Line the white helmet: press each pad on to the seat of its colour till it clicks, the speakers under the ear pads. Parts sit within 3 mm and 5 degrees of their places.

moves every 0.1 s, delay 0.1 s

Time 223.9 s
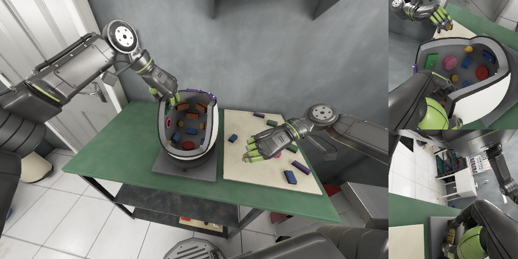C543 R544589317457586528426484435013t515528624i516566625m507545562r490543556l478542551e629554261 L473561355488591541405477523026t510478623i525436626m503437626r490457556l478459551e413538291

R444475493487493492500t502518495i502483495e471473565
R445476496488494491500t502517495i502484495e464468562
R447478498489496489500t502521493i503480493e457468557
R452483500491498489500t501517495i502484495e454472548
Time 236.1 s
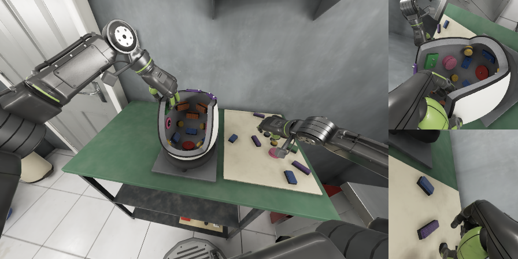C543 R584600353537583541440488579024t515520624i515574625m506544574r490540566l478539560e630559257 L473561355488591541405477523026t510477623i526435626m503436626r490457556l478459551e413538291

R533517504512496475500e501495493
R524514502509495479500e501493497
R515513500505496485500e500493503
R506513499502497492500e500493506
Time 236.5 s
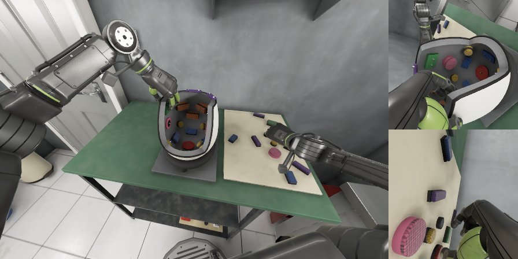C543 R598607356559560554434497575024t515520624i515574625m506544574r490540566l478539560e630558253 L473561355488591541405477523026t510477623i526436626m503436626r490457556l478459551e413538291

R502510499501499497500
hold
hold
hold
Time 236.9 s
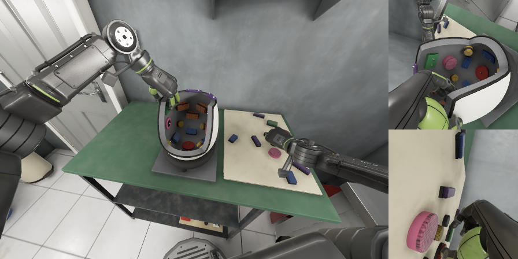C543 R599611356560557556433499574024t515520624i515574625m506544574r490540566l478539560e630557254 L473561355488591541405477523026t510477623i526435626m503436626r490457556l478459551e413538291

hold
hold
R499498499
hold
hold
R499499499
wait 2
R500504499
R500509499
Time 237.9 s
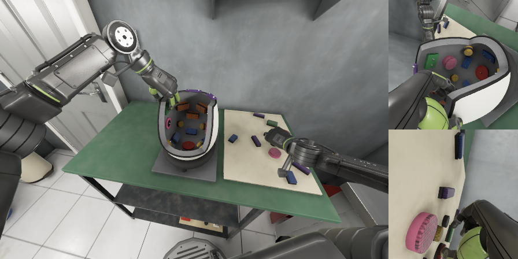C543 R598611356560557556433499574024t515520624i515574625m506544574r490540566l478539560e630557255 L473561355488591541405477523026t510477623i526435626m503436626r490457556l478459551e413538291

R499511499
R499510499t500501500
R500507499t501509499i501491499m500500499r500500499l500500499e500496507
R500505498t500504500i499495500m500499500r500500501l501500500e500495506
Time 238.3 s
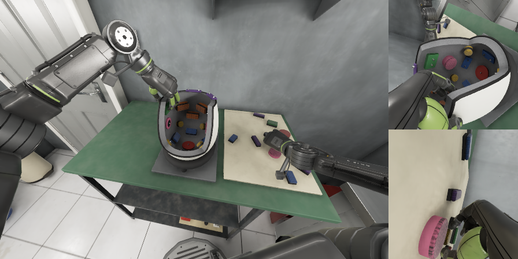C543 R598615356560557556433499574024t515520624i515574625m506544574r490540566l478539560e630556257 L473561355488591541405477523026t510477623i526435626m503436626r490457556l478459551e413538291

Rt500504500i499496500
R500499499t499502501i499497501m500500501r500500501
Ri500496500
Rt500503500
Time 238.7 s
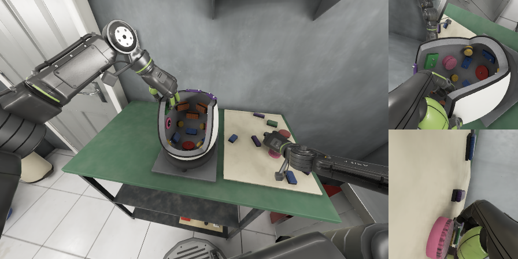C543 R598617356560557556433499574015t515525624i515569626m506543574r490540566l479539560e630555258 L473561355488591541405477523026t510477623i526435626m503436626r490457556l478459551e413538291

Rt501513497i502486496m500500499r500500499l500500499
Rt503530489i505470488m500500497r500500497l500500498
Rt505537483i507464482l500500497
Rt504533487i505469486m500500497r500500497
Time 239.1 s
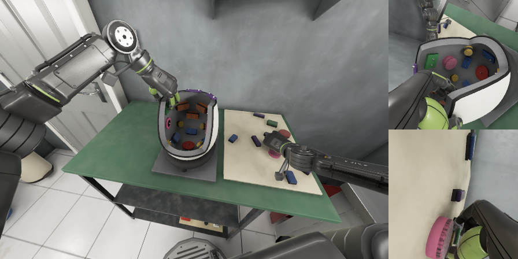C543 R598617356560557556433499574012t515527624i516565625m506543573r490540565l479539559e630555258 L473561355488591541405477523026t510477623i526435626m503436626r490457556l478459551e413538291

R500496499t505530489i504470487m500500497r500500497l501501497
R500492499t504527490i504473489m500500497r500500497
R499487499t504522493i504478493m500500497r500500497l501501498
R499484499t502516495i502484495m500500497r500500497l500500498
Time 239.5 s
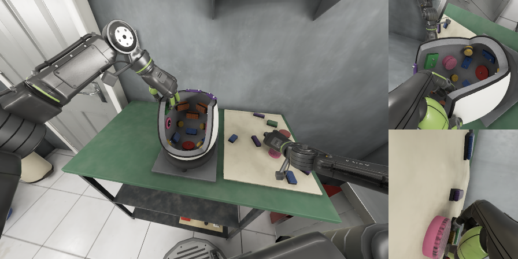C543 R598616356560557556433499574011t515528624i515565625m507544569r490540561l479540555e630555258 L473561355488591541405477523026t510477623i526435626m503436626r490457556l478459551e413538291

R500489499t503513497i499487496m500500497l500500498
Rt502510498i500489497m500500497r500501497l500500498
Rt502508498i501492498m500500497l500501498
Rt501507498i501494498m500501498
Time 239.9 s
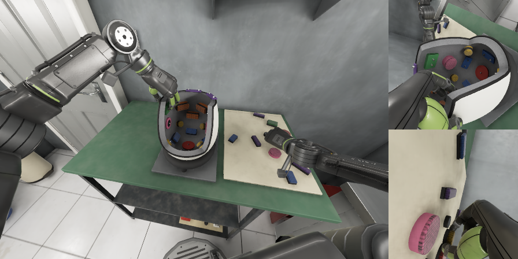C543 R598612356560557556433499574012t516527625i515565625m507544566r491540558l479540553e630555256 L473561355488591541405477523026t510477623i526435626m503436626r490457556l478459551e413538291

R499497499t500506499i500495499m500501500r499502500l500501500
R497489499501499502500t501509498i501492498
R493480499502499506500t501515496i502486496
R484474501503498514500t502522493i504479493
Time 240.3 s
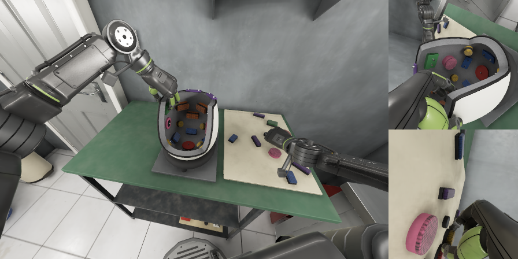C543 R598610356559557557432498574013t516527624i515566626m507545564r490542557l479541552e630555255 L473561355488591541405477523026t510477623i526435626m503436626r490457556l478459551e413538291

R474471503504496521500t501520494i503479493m500500499r500501499l500500499
R466469503505495527500t501520494
R463467502504494530500l500501499
R462464501503493531500r500500499
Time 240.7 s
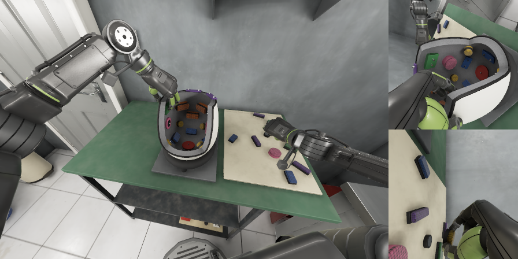C543 R587598358537568563433473569012t516528624i515565625m507545564r490543557l478541552e631555251 L473561355488591541405477523026t510477623i526435626m503436626r490457556l478459551e413538291

R460463500502492532500t502518495i503482494
R459462498501491532500t502517495i503483495
R459462496499490531500t501516495i502484495m500501499
R459461494498489530500t501515496
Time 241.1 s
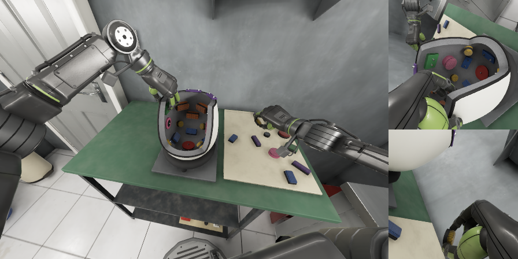C543 R567583358494574567446441560012t516528624i515565625m507545563r490543556l478542551e631556251 L473561355488591541405477523026t510477623i526435626m503436626r490457556l478459551e413538291

R459460493497488529500i502485496
R459461491495487527500
R459462489494486525500
R459464487494486522500t501514497i502486496
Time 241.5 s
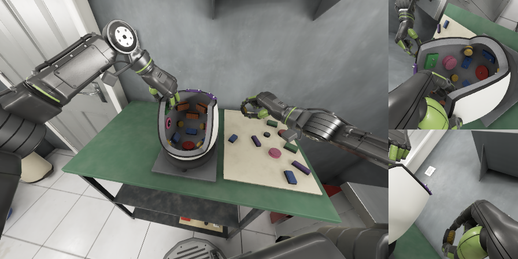C543 R548566355451565557465425556013t516527624i515565626m507545562r490543556l478542551e630555257 L473561355488591541405477523026t510477623i526436626m503436626r490457556l478459551e413538291

R460466486494486519500t501512497i502487496
R463471486494486516500t501511497i502489497
R466476487494487512500t500509498i501490498
R467481486495489508500i501491498
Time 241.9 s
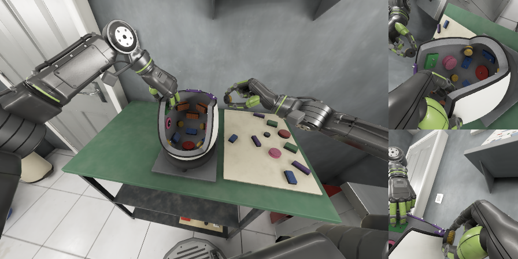C543 R529551349423551537475422557013t516527624i515565625m507545562r490543556l478542551e628552267 L473561355488591541405477523026t510477623i526435626m503436626r490457556l478459551e413538291

R466486485495489504500t500511497i501489497
R464493484496489500500t500509498i501491498
R461500483498490495500t500507498i501492498m500500501
R457510482499491488500i501493498m500499502
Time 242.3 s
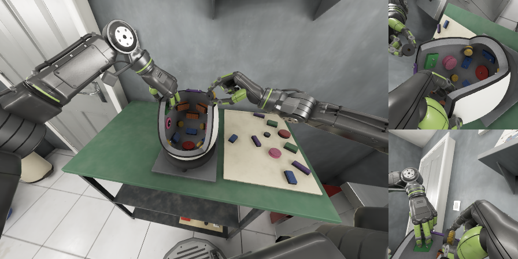C543 R513545342414548519471424558013t515527624i515565626m507545562r490543556l478542551e624548278 L473561355488591541405477523026t510477623i526435626m503436626r490457556l478459551e413538291

R456519482501493482500t501506499r500500501l501499501
R460524483503495480500t501509498i501492498m500499502e474473532
R466527486503497480500t501514497i502487497e474474529
R474527489502499481500t502520494i503481494m500501500e473480526
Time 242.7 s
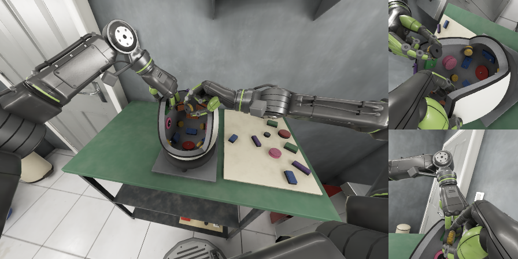C543 R495554334427567510447434554013t515526624i515565625m507544564r490543557l479541552e615538292 L473561354488591541405477523026t510477623i526435626m503436626r490457556l478459551e413538291

R479528492501501482500m500501499r500500499e472486525
R482530496499505483500t502517495i503482494l500501499e470489525
R483534499496508484500t501514496i502485495m500500499e467491526
R487536504494512487500t501513497i502486496e467498525
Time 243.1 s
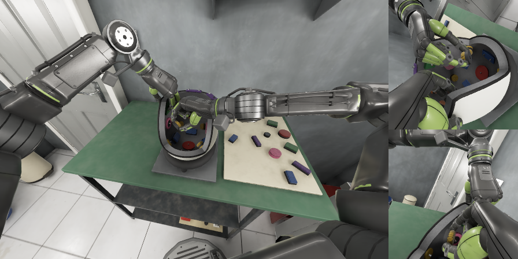C543 R486568332448585512432451555012t515528624i515565626m507545564r490543557l479541552e603531303 L473561354488591541405477523026t510477623i526435626m503436626r490457556l478459551e413538291

R491535508493515490500t501513497i502487497e469503522
R495530509493516494500t501514496i502486496e474507518
R498525509493516497500
R498516507495512499500t501511498i502489497r500501499
